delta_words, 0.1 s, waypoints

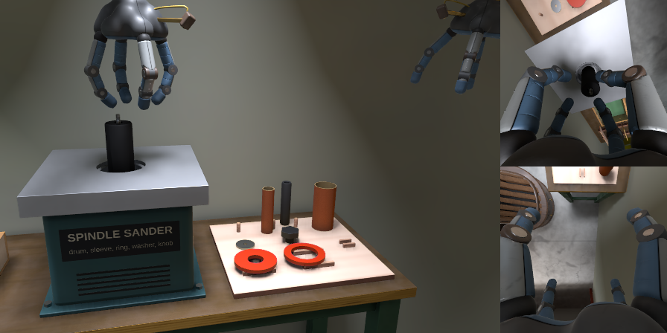R 494 92 981, -11 99 1, 51 5 86, 195, tips 0 -110 179, 109 0 179, 0 109 179, -109 0 179. L -221 116 826, -1 100 0, 58 1 -82, 70, tips 0 44 178, 44 0 179, 0 -45 179, -45 0 179. Base. Camera 475, 1 29 96, 100 -2 0

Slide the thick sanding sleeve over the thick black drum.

R away 1 tipaway 0t500500500m500500500 L right 41 up 1 away 18 tipright 1 close 1t500499500i500500500m500501500r500500500 B500500500
